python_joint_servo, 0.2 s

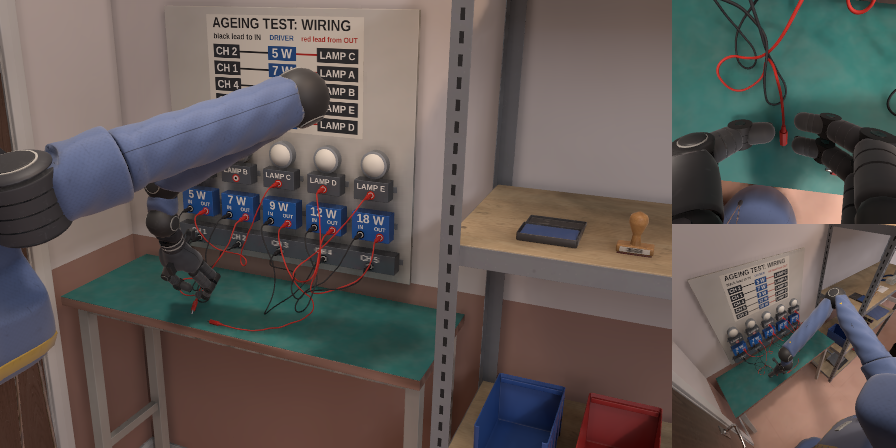R joints 105 28 -126 127 -58 -34 -92, 688 -95 55, 47 5 -88, 7 -100 -2, 19, tips 0 -22 158, 15 20 160, -15 20 160. Torso joints 686. Base. Camera -707 -1167 817, 86 41 -32, 43 -90 0
arm.servo_j([1.835, 0.493, -2.194, 2.212, -1.005, -0.593, -1.597])
arm.gripper.move(0.019)
arm.move_thumb(0.000, -0.022, 0.158)
arm.move_index(0.015, 0.020, 0.160)
arm.move_middle(-0.015, 0.020, 0.160)
torso.move(0.686)
base.move(0.000, 0.000, 0.000)

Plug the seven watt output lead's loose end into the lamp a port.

arm.servo_j([1.786, 0.488, -2.206, 2.235, -1.011, -0.772, -1.602])
arm.gripper.move(0.020)
